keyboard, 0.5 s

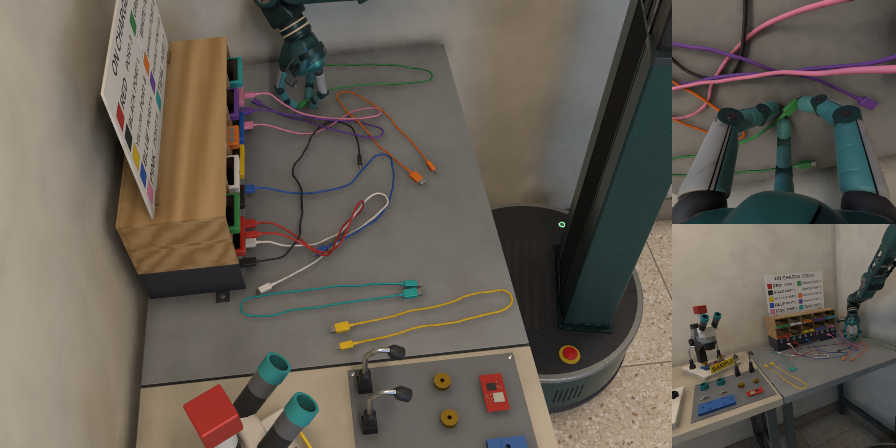R -126 1040 1161, -3 100 -3, -74 0 67, 23, tips 0 -16 153, 24 14 154, -13 8 152. Base. Camera 1058, -5 78 62, 100 6 0

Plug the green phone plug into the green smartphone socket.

> a1 r1 z4 index 6 4 -2
